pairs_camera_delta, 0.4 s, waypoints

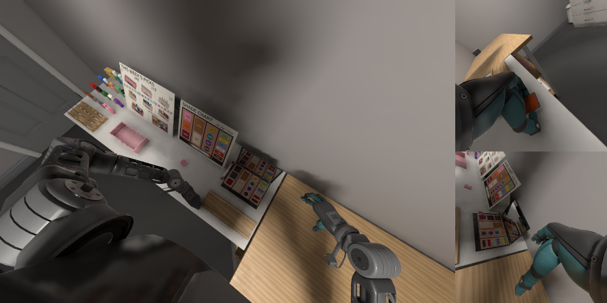R 317 238 586, -1 35 94, -18 -92 35, 96, tips 15 -12 123, 21 106 124, 4 106 125, -13 107 122. L -189 278 858, 0 37 93, -70 -67 26, 20, tips 16 -22 106, 17 -70 107, 6 -43 71, -10 -40 64. Base. Head 35 69. Camera 896, 0 -36 -93

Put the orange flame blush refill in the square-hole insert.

R: position x=+0 y=+0 z=+0 thumb thumb_x=+0 thumb_y=+0 thumb_z=+0 index index_x=+0 index_y=+0 index_z=+0 ring ring_x=+0 ring_y=+0 ring_z=+0 | L: position x=+17 y=-17 z=-14 rotation rx=+0.5 ry=-0.4 rz=-1.0 grip=-15 thumb thumb_x=+1 thumb_y=-7 thumb_z=-2 index index_x=+1 index_y=+7 index_z=-2 middle middle_x=+0 middle_y=+0 middle_z=-5 ring ring_x=+0 ring_y=+0 ring_z=-5 | base forward=+0 left=+0 turn_left=+0.0
